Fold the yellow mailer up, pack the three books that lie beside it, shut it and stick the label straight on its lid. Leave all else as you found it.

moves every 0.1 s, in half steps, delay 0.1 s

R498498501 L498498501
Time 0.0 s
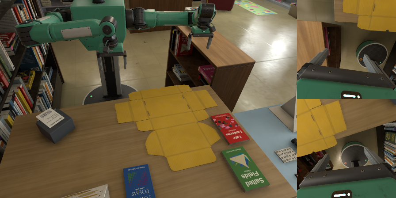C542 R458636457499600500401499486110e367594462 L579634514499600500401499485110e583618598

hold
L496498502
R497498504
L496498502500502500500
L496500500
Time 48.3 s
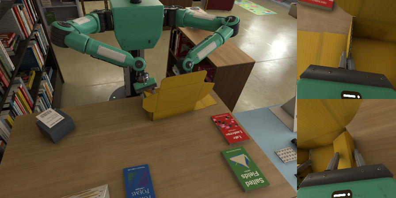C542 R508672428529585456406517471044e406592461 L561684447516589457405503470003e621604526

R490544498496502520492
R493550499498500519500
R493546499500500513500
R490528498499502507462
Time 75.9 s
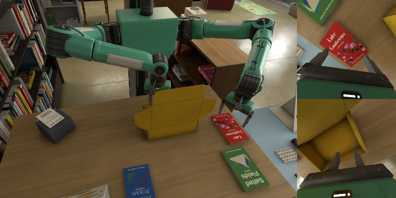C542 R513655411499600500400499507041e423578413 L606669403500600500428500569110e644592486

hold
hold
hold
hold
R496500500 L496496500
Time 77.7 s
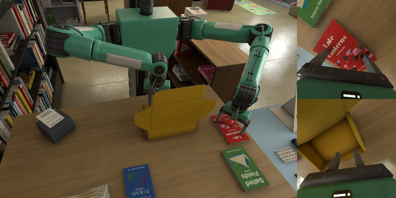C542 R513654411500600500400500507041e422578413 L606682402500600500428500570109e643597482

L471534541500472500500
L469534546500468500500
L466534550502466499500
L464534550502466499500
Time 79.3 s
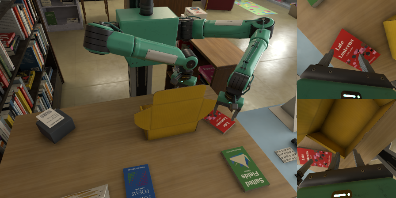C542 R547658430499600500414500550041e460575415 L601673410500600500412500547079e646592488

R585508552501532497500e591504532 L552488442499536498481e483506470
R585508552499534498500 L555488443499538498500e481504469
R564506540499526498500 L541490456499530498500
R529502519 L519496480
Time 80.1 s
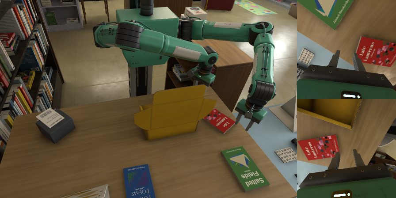C542 R570661442500600500432500574041e484576424 L615671394500600500432500574042e642594481

hold
R499500503 L499498503
hold
hold
L498498501
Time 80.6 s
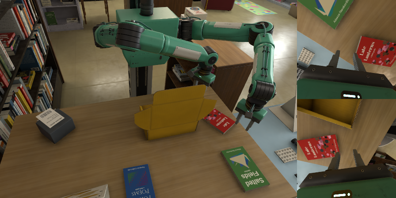C542 R571661443500600500432500574041e484576424 L615671394500600500432500574042e642594482

hold
R498504501500502500500 L496500502
R500540504 L495512503500502500500
R503576505500502500500 L493526503500504500500
R504588505500502500500 L494540501
R503578501 L495544503
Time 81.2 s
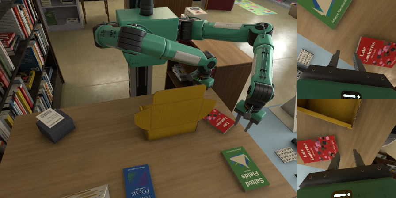C542 R571670443500600500433500574041e487581423 L615674395500600500433500575042e642596481

R498564501499502498500 L494546505
R500548500 L494540505
R505524496 L493524508
R506506490 L489506510e500500500
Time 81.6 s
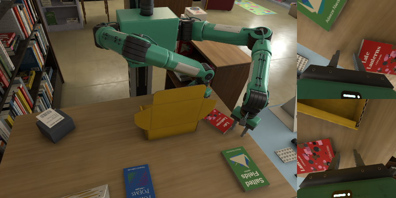C542 R572684443500600500434500575041e490589423 L614684395500600500434500575042e642600480

R508498489 L486498513e501496502
R507498492 L486496513e501498502
R505498493500500500503
R505494493499500498503 L491494509501502502500
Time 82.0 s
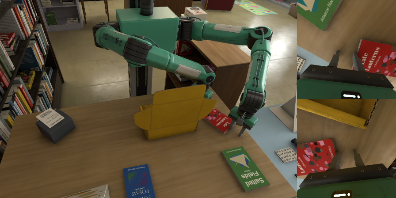C542 R573685441500600500434499575040e491590423 L613685397501600499433501575040e643600481

R505472493 L490472507
R503444492 L490446507
R501414493 L488416508e500468509
R497398490498498496500 L487402511504498503500e497456512
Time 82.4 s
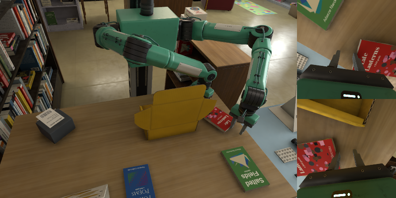C542 R574680441499600501434498575041e490588423 L613680397501600499434502575040e643598482

R476408478498484496500e460452495 L484410517502484504500
R452430465498470496500e440464482 L477434526502470504500
R442454462498464496500 L472460534504464503500
R440474462498462496500 L467478538504464503500
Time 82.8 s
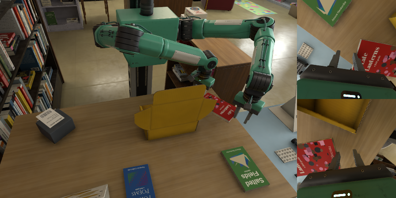C542 R568663439499600501426498567040e482578422 L612662399501600498425502567039e643589486

R441484464498462496500 L463486542502464504500
R440486467498464496500 L458488547502462504500
R441488469498464496500 L453490549503462505500
R442490468498462496500 L447494547503464505500
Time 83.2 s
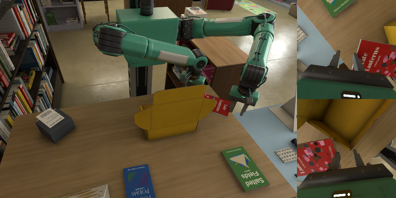C542 R554660432498600501410498544040e467577416 L607659406502600499410502543040e645586490

R444494462498462496500e434506483 L443496543502464504500e497488504
R445494455500462496500e433508486 L439496538502462504500e495484498
R446494453500462496500 L436496533502462504500e491488491
R449494449499462494500 L433494526500464504500e489488486
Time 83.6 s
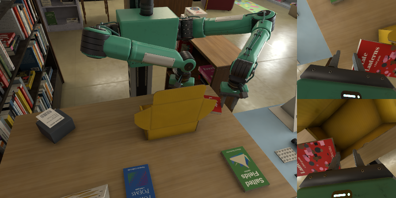C542 R538659423498600501401498513040e448579412 L597659416502600499401502512039e645583492

R448496443497462495500 L425496519500464504500e482486476
R445496436498462496500 L417496511500464504500e474486464
R441494433500466496500 L410496503501466506500e467484454
R437494437500470496500 L406494494500472504500
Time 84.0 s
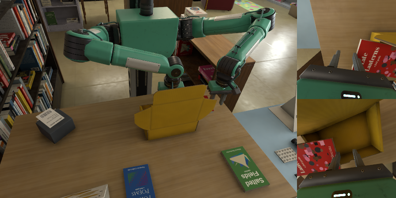C542 R526659412498600500401498489040e437581411 L585659419502600500401502488040e642580489

R425498454500482496500 L397496485500484504500
R415502472 L392500479
R428510484 L409510482e446498439
R450522493 L432522488
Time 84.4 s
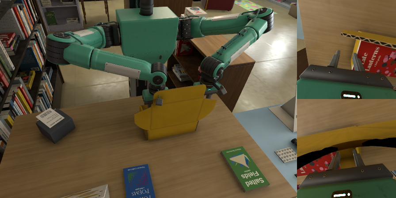C542 R509659401499600500403499475040e419584412 L567659416502600501403502475040e632577476

R480540501e484520499 L462540494
R499554503 L480556496
R507564505 L488566499
R507566505 L488566499
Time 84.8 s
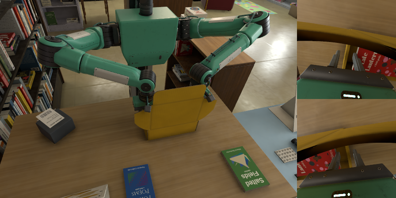C542 R501668400499600500403499476041e413589412 L559668415502600501403502475040e626580469

R507556505 L488554499
R510544506 L489544501e492522484
R510532506 L491534500
R509524505 L490524498
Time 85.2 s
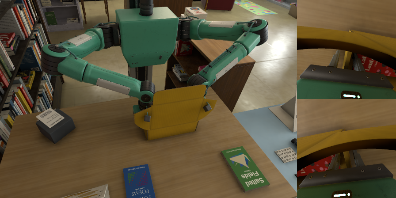C542 R501682400498600500403498475041e415596410 L559682415501600501403502475040e625587465

R509512505 L490512498
hold
R509498505
hold
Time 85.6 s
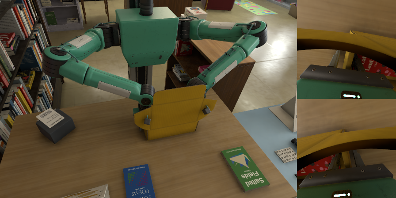C542 R501685400499600500403499476040e415597410 L559684415501600501403501475040e625588465

L491498500
R501496502 L499496503
R494490501 L504490505
R494466501e487484506 L504466503
R496442502e491468509 L504442503
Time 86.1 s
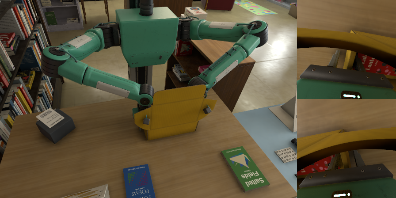C542 R500684400500600500403500475043e414597410 L559683415500600500403500475042e626588466

R497426504 L502426504
R499418503 L501418502
R498414501 L500414500e500460518
R502418504500502500500 L508418503500502500505
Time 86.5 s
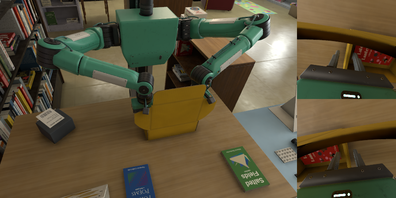C542 R500667400500600500403500475043e411590413 L560667415500600500403500475042e628582470

R524440526500516500500 L545446516500514500500
R550468549501530502500 L585478528500528500505
R564480558501536502500e564470494 L607494533500534500500e562518574
R560484555500536500500 L610494534500534500504e557518577
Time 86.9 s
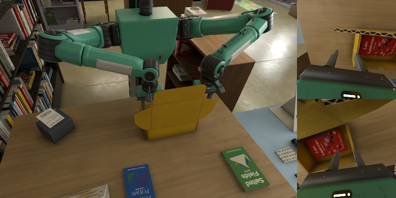C542 R507657406500600500401500490043e415583413 L572658419500600500401500489052e635578480

R533490535500522500500 L605492534499534498500e553524579
R509494514500508500500 L601492531499534498505e548526577
L596494525502534499500e539526568
L587498509502534499503e528524549
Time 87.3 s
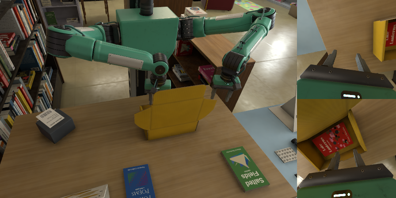C542 R513655412499600500400499504043e423578413 L595656425499600499401499515061e648583498

L552506464501534497500e498512487
L516512417499534498504e473504431
L496516391499536498500e459504405
L493518388499536498503e453510403
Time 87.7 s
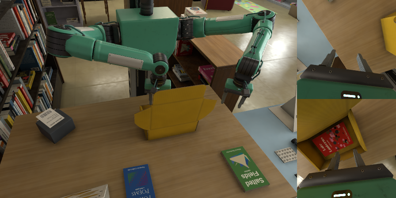C542 R513655412500600500400500504043e423578413 L605658414499600500408499539068e649586498

L495518392499534498500e450518404
L496518391497534499504e444520407
L496518391497534499500
L494518390499534498503
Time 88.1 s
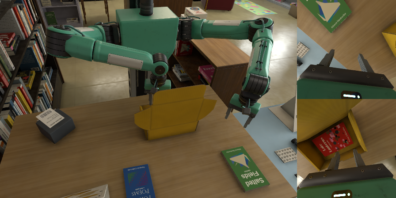C542 R513655412500600500400500504043e423578413 L605663387500600500423500564075e635590474

L494518390499536498500
L494518390497536499503e412540409
L495516398497532499500
L494514405497530499500
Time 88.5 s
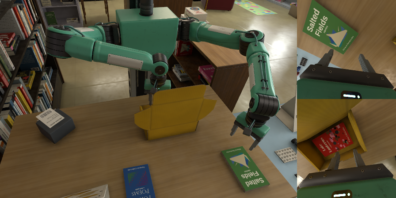C542 R513655412500600500400500504043e423578413 L604667367500600501440499580081e623597460

L495512434497520499500
L492504470497508499500
L496498495497502499500
hold
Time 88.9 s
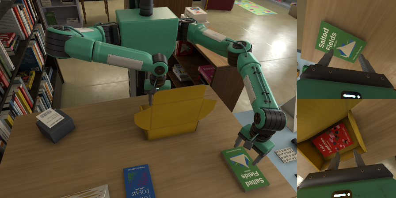C542 R513655412500600500400500504043e423578413 L603669355500600500450499587081e608604449

hold
hold
hold
R500498500 L496496502
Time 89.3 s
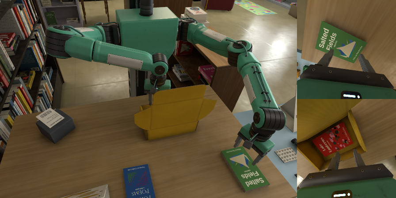C542 R513655412500600500400500504043e423578413 L603669355500600500451500587081e608604449

L496496502
R498498501
hold
hold
L499532503
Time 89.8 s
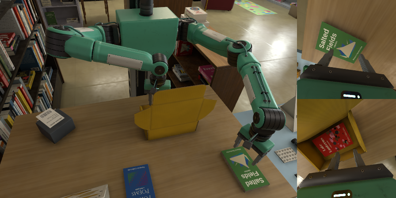C542 R513655412500600500400500504043e423578413 L603669355500600500451500587081e607604449

L501566502
L501568502
L501546502e484528490
L499534503
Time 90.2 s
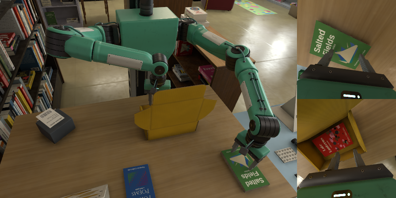C542 R513655412500600500400500504043e423578413 L603679355500600500451500587081e607610448

L500530509
L508534531502496499500
L518534560502494499500
L525534575500494500500e583488553
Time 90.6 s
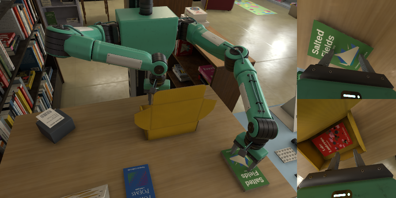C542 R513655412500600500400500504043e423578413 L603681356500600500449500586080e608610449

L526534576500492500500e576486557
L521534581502490499500e568490554
L516534583502490499500e562490555
L509534584502488499500
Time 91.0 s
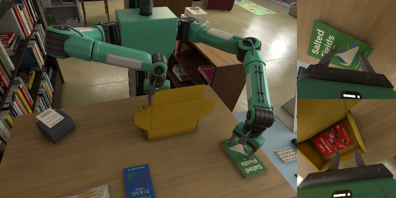C542 R513655412500600500400500504043e423578413 L607681370500600499444500583080e625604460

L506534586502488499500
L500534584502488499500
L496534584502486499500
L489534583502484499500e534498543
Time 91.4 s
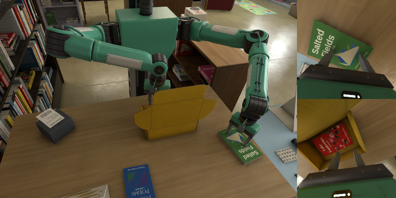C542 R513655412500600500400500504043e423578413 L608681385500600499436500577080e636601472

L482534582502484499500e529492542
L477534582502484499500
L475534581502482499500
L468534577502480499500
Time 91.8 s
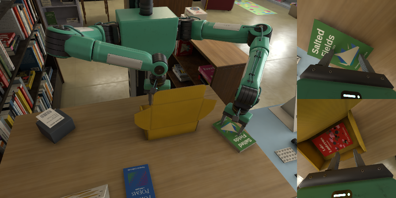C542 R513655412500600500400500504043e423578413 L605681402500600499426500568079e644597484

L460534573502478499500
L452534570502476499500e509504514
L449534565502476499500e502500504
L445534560502476499500e498502496
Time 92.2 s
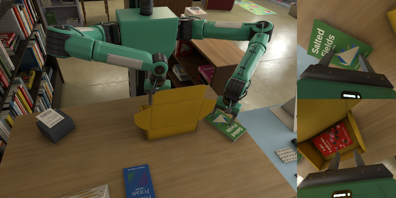C542 R513655412500600500400500504043e423578413 L597681415500600499416500554079e646595488

R506500504500502500500 L445534556503478501500e496506491
R535504518500512500500 L461534539503486501500
R567508537500524500500 L482528522
R583508544500528500500 L495500513
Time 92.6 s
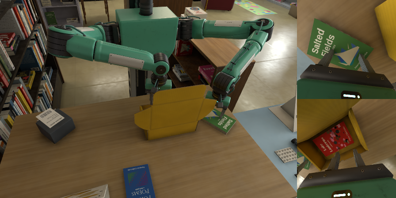C542 R516655413500600500400500508043e426578413 L588681422500600499410500544079e646593488

R584508546500528500500e589490501 L500468509500500500495
R581506548499530498500 L516450488498504501500
R580506550499530498500 L534450470500510500487
R581508548500530500500 L555472453500514500500
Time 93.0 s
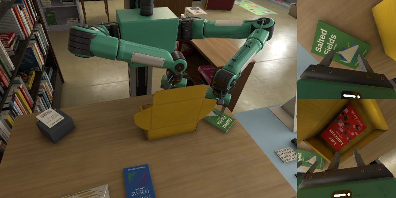C542 R534657423500600500404500529043e446576413 L590676422500600499411500545074e647592490

R582510545500530500500 L569486440500516500489e495502489
R582510545499528498500 L577492439500518500500
R580508546499528498500e588502526 L574490438499520498489
R580508546499530498500e588504531 L574490438499520498500
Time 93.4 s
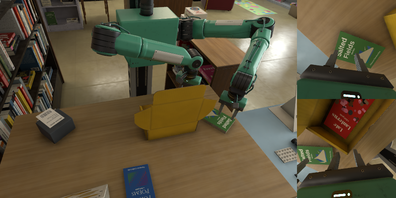C542 R553659432499600500413499550043e466577416 L604672410499600500417499555053e646592490

R574508544499528498500e579508531 L570490442499518498500
R545506529501516497500e549510519 L541494465
L512496488
hold
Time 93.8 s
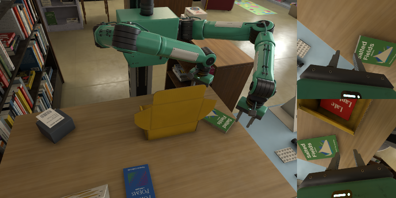C542 R568661441500600500424500565043e481577422 L618671398499600500424499565042e644594485

R496498500500500500500
hold
L499500503500502500500
L498498501
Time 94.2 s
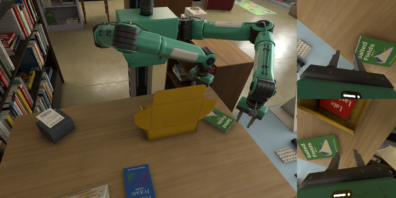C542 R568661440499600500424499565043e482577422 L618671398500600500424500565042e644594485

hold
hold
hold
R496498502
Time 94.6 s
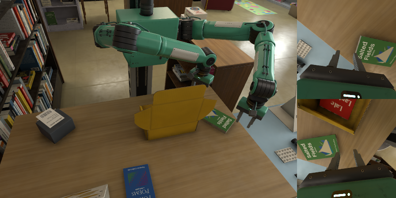C542 R568661440500600500424499565043e482577422 L618671398500600500424500565042e644594485

hold
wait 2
R500540504499502498500 L495512503500502500500
R503580505499504498500 L494528501500504500500
R502590504500504500500 L493542499
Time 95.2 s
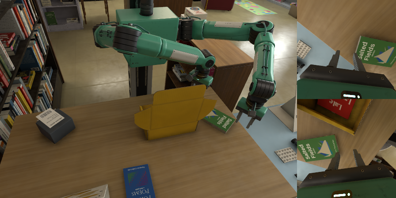C542 R568667441500600500425500566043e482578422 L617672398500600500425500566042e644594485

R501578502500504500500 L494546501500502500500
R499562503 L495546503e496520487
R500546500 L495540504e497518488
R505524496 L493522508e498508496
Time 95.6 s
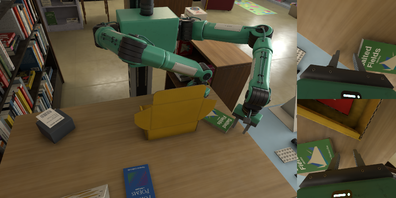C542 R569683441500600500426500567043e486588421 L617683398500600500426500567042e644599483

R507508492 L488508512
R509498491 L486498511
R509496491 L486496511
R507498492
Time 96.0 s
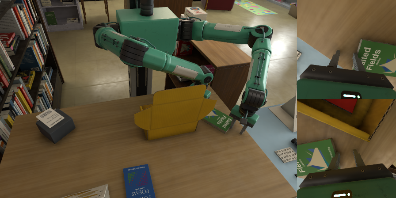C542 R571685440499600501426499567041e488591421 L615685400501600500426501567040e644599484

R505494493 L490494507
R504472494 L490474507501502502500
R504444494 L488446508
R505416496e487454506 L488416508
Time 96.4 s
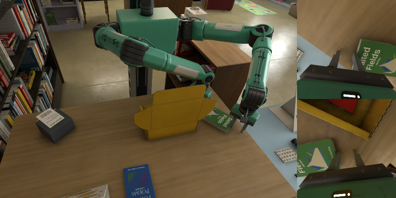C542 R571682439499600501426498567041e488590421 L615681400501600499426501567040e645598484

R499400494498498496500 L486402509502498504500
R477408480498486496500 L479412517502486504500
R454428464498472496500 L472432525502472504500e500470513
R442454459498464496500 L465456533504464503500e500474513
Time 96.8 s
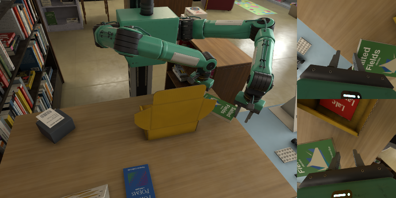C542 R565663437498600501419498559040e479579420 L613662402501600499419502559040e645589489

R439472461498462496500 L460474537504464503500e502482513
R441482464498464496500 L454488542502464504500
R440486467498464496500 L448490545502464504500
R439490470498462496500 L446492548502464504500
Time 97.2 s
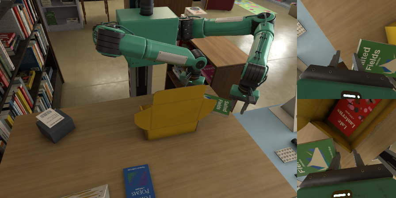C542 R551659430498600500406498535040e464578415 L607659409502600499406502534039e646586493

R440492467500462496500 L440492546502464504500
R442494462500464496500e433508486 L435496540502464504500e495486498
R443496452498464496500 L430498529500464504500e488484488
R443494445498462496500 L426496522500464504500
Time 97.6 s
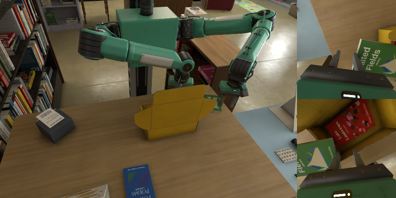C542 R537659421498600500400499508040e448579412 L596658417502600499400502507039e646583494

R442494444501462497500 L422496518502464504500
R441494437501464497500 L414494510502464504500
R437496433500466496500 L406494503500466504500e463480451
R426496443500476496500 L397496489498476505500e453480438
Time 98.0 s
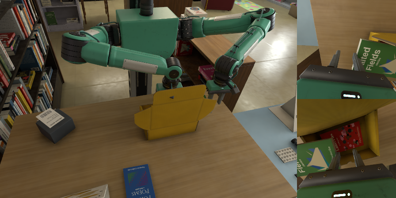C542 R524659410498600500401498484040e436582410 L583658419502600500401502483040e642581489

R414496459498486496500 L393496480500488504500e444486429
R417502475 L398502478e445496431
R431512486 L412512483e448502438
R459528493501500497500 L442528490497500504500
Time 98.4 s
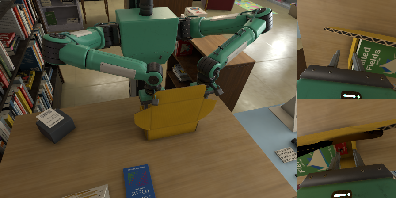C542 R506660401499600500403499475041e418585412 L563659416502600501403502475040e631577476

R485542501 L467542496
R500554504e503526492 L484556499
R507562505e513528489 L490562498
R507554505 L491554500
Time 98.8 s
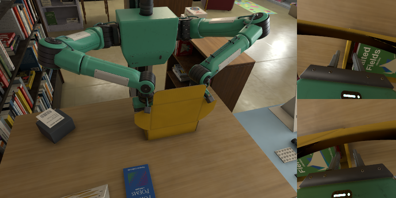C542 R501670400499600500403499475041e413589412 L558670415501600500403502474040e627580469

R507542505 L491542500
R507532505 L491532500
R508524507 L491524500
R507512505 L491512500
